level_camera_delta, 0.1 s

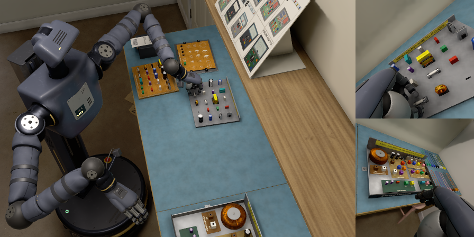R -232 1262 653, 0 100 0, 87 0 -50, 96, tips 15 -12 123, 21 106 124, 4 106 125, -13 107 122, -28 104 102. L 5 1455 1371, 0 100 1, -97 0 -24, 7, tips 15 -31 124, 16 -63 126, 7 -43 74, -10 -41 66, -21 -39 59. Base. Camera 1486, -4 77 64, 100 6 0

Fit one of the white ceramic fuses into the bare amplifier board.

L499507499500500500499t501499500i500500500m500500500r500500500l500500501
